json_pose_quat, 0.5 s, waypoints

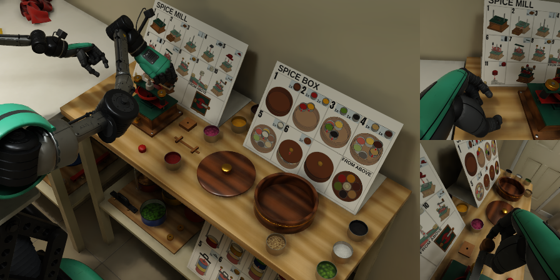R 597 -60 210, 31 2 -95, 4 -100 -1, 11, tips 16 29 124, 16 65 125, 6 45 63, -10 44 55, -22 42 50. L 553 224 128, 16 -65 -74, -98 -22 -1, 21, tips 15 -22 124, 15 -72 125, 6 -43 74, -10 -40 66, -22 -39 60. Base. Camera -247 -970 1231, 52 45 -72, 66 -75 0
{"right": {"position": [0.597, -0.060, 0.210], "rotation": [0.007, -0.987, -0.018, -0.156], "gripper": 0.011, "thumb": [0.016, 0.029, 0.124], "index": [0.016, 0.065, 0.125], "middle": [0.006, 0.045, 0.063], "ring": [-0.010, 0.044, 0.055], "little": [-0.022, 0.042, 0.050]}, "left": {"position": [0.553, 0.224, 0.128], "rotation": [0.220, 0.727, -0.585, 0.286], "gripper": 0.021, "thumb": [0.015, -0.022, 0.124], "index": [0.015, -0.072, 0.125], "middle": [0.006, -0.043, 0.074], "ring": [-0.010, -0.040, 0.066], "little": [-0.022, -0.039, 0.060]}, "base": [0.000, 0.000, 0.000]}

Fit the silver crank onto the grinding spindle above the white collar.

{"right": {"position": [0.597, -0.060, 0.202], "rotation": [0.007, -0.987, -0.020, -0.157], "gripper": 0.000, "thumb": [0.017, 0.043, 0.120], "index": [0.017, 0.051, 0.121], "ring": [-0.010, 0.043, 0.056], "little": [-0.021, 0.042, 0.050]}, "left": {"rotation": [0.223, 0.722, -0.590, 0.284], "middle": [0.006, -0.044, 0.073]}}
